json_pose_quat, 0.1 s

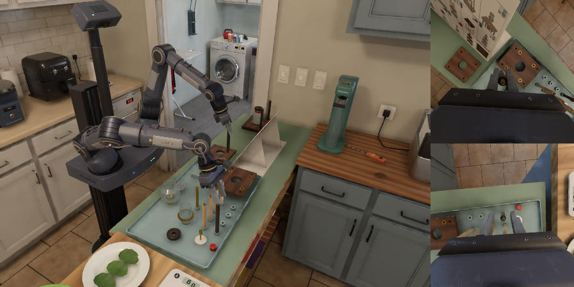R 702 -160 1068, 37 0 -93, 0 -100 1, 36. L 544 230 1126, 29 23 -93, 64 -77 1, 15. Base. Camera 1096 -921 1817, -41 75 -51, 87 49 2
{"right": {"position": [0.702, -0.160, 1.068], "rotation": [0.002, 0.983, 0.002, 0.186], "gripper": 0.036}, "left": {"position": [0.544, 0.230, 1.126], "rotation": [0.057, -0.923, -0.334, -0.180], "gripper": 0.015}, "base": [0.000, 0.000, 0.000]}

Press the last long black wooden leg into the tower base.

{"right": {"position": [0.701, -0.160, 1.068]}, "left": {"position": [0.517, 0.280, 1.114], "rotation": [0.077, -0.891, -0.413, -0.172], "gripper": 0.000}}
